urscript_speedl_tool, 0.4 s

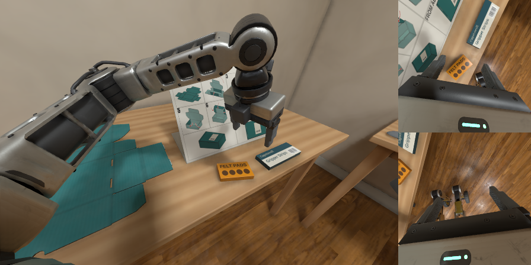R 330 158 83, 3 100 8, 94 0 -34, 110. L 136 199 285, 28 93 23, 63 0 -78, 85. Base. Head 20 35. Camera 1118, 0 57 82, 100 0 0

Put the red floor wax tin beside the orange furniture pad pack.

speedl(in_tool([0.000, 0.000, 0.000, 0.00, 0.00, 0.00]), a=5) # right
rq_move(0) # right
speedl(in_tool([-0.187, -0.129, -0.129, 0.22, 0.09, -0.52]), a=5) # left
rq_move(58) # left
set_base([0.000, 0.000, 0.000])
set_head([0.00, 0.00])
